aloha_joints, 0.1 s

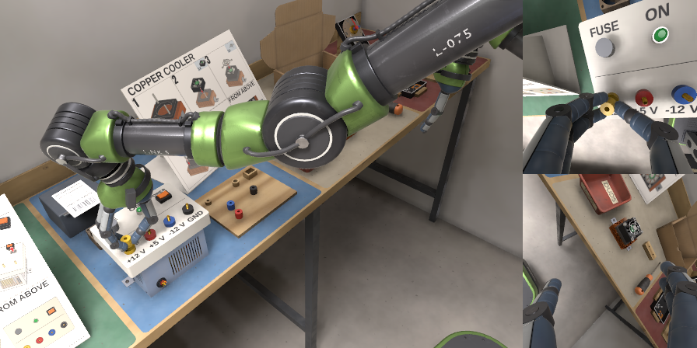R joints -14 -3 117 20 -112 31, 491 -80 172, 57 14 -81, 80 -30 51, 126, tips 0 -75 146, 12 74 147, -12 74 147. L joints 45 45 44 17 -109 41, 527 657 146, 3 23 -97, -11 -97 -24, 6, tips 0 13 145, 12 -11 146, -12 -10 146. Torso joints 781. Base. Camera -64 722 703, 66 -41 -63, -57 -82 -7
[0.792, 0.786, 0.768, 0.300, -1.906, 0.713, 0.05, 0.000, 0.013, 0.145, 0.012, -0.011, 0.146, -0.012, -0.010, 0.146, -0.251, -0.048, 2.034, 0.348, -1.963, 0.546, 1.00, 0.000, -0.075, 0.146, 0.012, 0.074, 0.147, -0.012, 0.074, 0.147, 0.781, 0.000, 0.000, 0.000]

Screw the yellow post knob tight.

[0.779, 0.813, 0.720, 0.013, -2.000, 0.027, 0.00, 0.000, -0.001, 0.139, 0.012, -0.002, 0.142, -0.012, -0.002, 0.143, -0.251, -0.048, 2.034, 0.348, -1.963, 0.547, 1.00, 0.000, -0.075, 0.146, 0.012, 0.074, 0.147, -0.012, 0.074, 0.147, 0.781, 0.000, 0.000, 0.000]
